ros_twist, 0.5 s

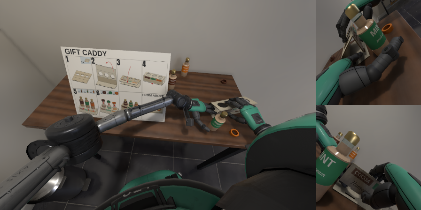R 303 -453 43, 67 -3 -74, 74 -1 67, 42, tips 15 36 124, 21 93 125, 4 93 125, -13 97 122, -28 97 106. L 348 -318 -21, 1 -18 -98, 6 98 -18, 85, tips 116 -44 45, 30 -141 100, 4 -147 108, -5 -136 107, -17 -39 55. Base. Camera 117 -21 487, 57 -20 -80, -29 -96 3

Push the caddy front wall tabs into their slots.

right_twist: {linear: {x: -0.017, y: 0.002, z: 0.009}, angular: {x: 0.02, y: 0.14, z: -0.04}}
right_gripper: {position: 0.027}
right_thumb: {thumb_x: 0.000, thumb_y: 0.000, thumb_z: 0.000}
right_index: {index_x: 0.000, index_y: 0.000, index_z: 0.000}
right_middle: {middle_x: 0.000, middle_y: 0.000, middle_z: 0.000}
right_ring: {ring_x: 0.000, ring_y: 0.000, ring_z: 0.000}
right_little: {little_x: 0.000, little_y: 0.000, little_z: 0.000}
left_twist: {linear: {x: 0.000, y: 0.000, z: 0.000}, angular: {x: 0.00, y: 0.00, z: 0.00}}
left_gripper: {position: 0.070}
left_thumb: {thumb_x: 0.000, thumb_y: 0.000, thumb_z: 0.000}
left_index: {index_x: 0.000, index_y: 0.000, index_z: 0.000}
left_middle: {middle_x: 0.000, middle_y: 0.000, middle_z: 0.000}
left_ring: {ring_x: 0.000, ring_y: 0.000, ring_z: 0.000}
left_little: {little_x: 0.000, little_y: 0.000, little_z: 0.000}
cmd_vel: {linear: {x: 0.000, y: 0.000}, angular: {z: 0.000}}
